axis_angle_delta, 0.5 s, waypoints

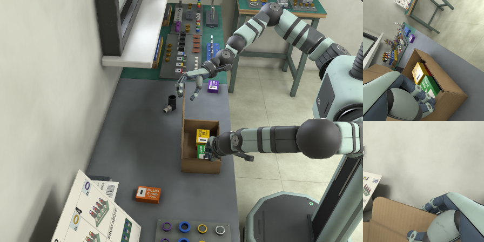R 592 38 249, 15 74 -65, 94 10 33, 28, tips 13 19 104, 18 59 106, 3 59 105, -11 61 103. L 476 156 84, 21 1 -98, -18 98 -3, 0, tips 11 -33 104, 18 -38 104, 3 -40 105, -10 -42 102. Base. Camera 488 959 936, 10 -75 -66, -99 -15 3

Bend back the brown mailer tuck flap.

right position: 0.1 0.0 0.0; rotation: -0.19 0.95 0.23 0.1; gripper: 1.7; thumb: 0.0 0.5 0.0; index: 0.0 -0.6 0.0; middle: 0.0 -0.6 0.0; ring: 0.0 -0.5 0.0
left position: -0.1 0.2 -0.6; rotation: 0.59 0.79 0.19 0.5; thumb: 0.0 -0.3 -0.1; index: 0.1 -0.4 0.1; middle: 0.0 0.0 0.0; ring: 0.0 0.0 0.0
base: 0.0 0.0 0.0
